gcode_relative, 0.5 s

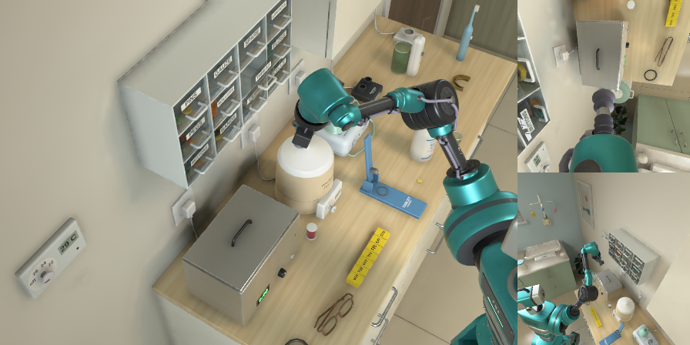R 404 -342 528, 13 -24 -96, -83 50 -24, 40. Camera 636 453 1466, -11 -62 -78, -98 21 -3

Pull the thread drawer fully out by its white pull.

G91 G1 X-3.8 Y-54.9 Z21.4 A-11.7 B-14.9 C1.5 S40.0
